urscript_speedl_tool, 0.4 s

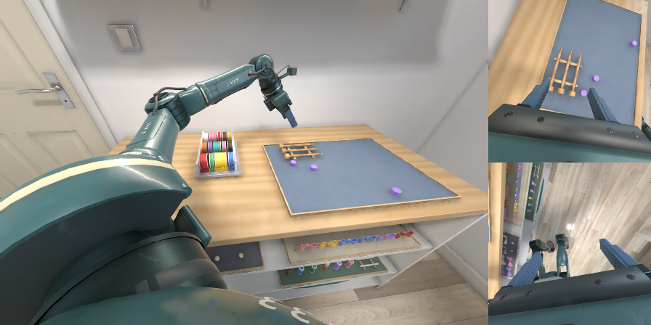R 458 81 -78, 0 100 0, 66 0 -75, 110. L 168 236 583, 57 82 9, 16 -1 -99, 72. Base. Head 49 37. Camera 1188, 0 60 80, 100 0 0

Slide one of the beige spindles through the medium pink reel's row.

speedl(in_tool([0.000, 0.000, 0.000, 0.00, 0.00, 0.00]), a=5) # right
rq_move(0) # right
speedl(in_tool([-0.033, 0.014, 0.038, 0.00, 0.00, 0.00]), a=5) # left
rq_move(180) # left
set_base([-0.001, 0.000, 0.000])
set_head([0.00, 0.00])
